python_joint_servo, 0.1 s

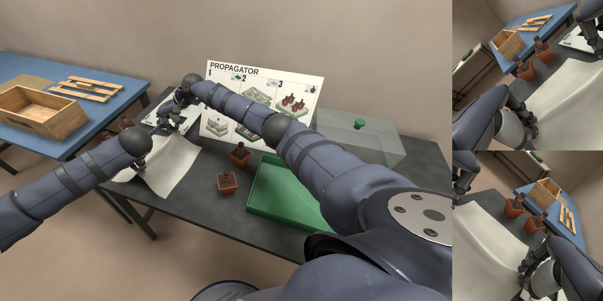R joints 65 20 -56 53 75 -59 -27, 710 -115 80, 1 4 -100, 67 74 4, 0, tips 15 30 124, 23 45 124, 5 44 124, -10 43 56, -22 42 51. L joints 69 15 -82 90 31 -98 100, 587 38 80, 4 0 -100, -87 -50 -3, 0, tips 16 -27 124, 22 -42 122, 6 -43 124, -10 -43 56, -22 -42 51. Torso joints 683. Base. Head -29 49. Camera 119 -37 591, 58 -31 -75, -48 -88 0
right.servo_j([1.136, 0.356, -0.983, 0.931, 1.301, -1.026, -0.475])
right.gripper.move(0.000)
right.move_thumb(0.015, 0.030, 0.124)
right.move_index(0.023, 0.045, 0.124)
right.move_middle(0.005, 0.044, 0.124)
right.move_ring(-0.010, 0.043, 0.056)
right.move_little(-0.022, 0.042, 0.051)
left.servo_j([1.203, 0.259, -1.439, 1.563, 0.545, -1.718, 1.743])
left.gripper.move(0.000)
left.move_thumb(0.016, -0.027, 0.124)
left.move_index(0.022, -0.042, 0.122)
left.move_middle(0.006, -0.043, 0.124)
left.move_ring(-0.010, -0.043, 0.056)
left.move_little(-0.022, -0.042, 0.051)
torso.move(0.683)
base.move(0.000, 0.000, 0.000)
head.move(-0.498, 0.854)

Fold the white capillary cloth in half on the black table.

right.servo_j([1.142, 0.354, -0.982, 0.929, 1.302, -1.033, -0.472])
right.move_thumb(0.015, 0.036, 0.122)
right.move_index(0.023, 0.043, 0.123)
right.move_middle(0.005, 0.042, 0.123)
right.move_ring(-0.010, 0.043, 0.055)
right.move_little(-0.021, 0.042, 0.051)
left.servo_j([1.208, 0.261, -1.435, 1.565, 0.551, -1.723, 1.738])
left.move_thumb(0.016, -0.036, 0.122)
left.move_index(0.023, -0.042, 0.123)
left.move_middle(0.005, -0.042, 0.123)
left.move_ring(-0.011, -0.042, 0.056)
left.move_little(-0.022, -0.042, 0.052)
head.move(-0.495, 0.854)
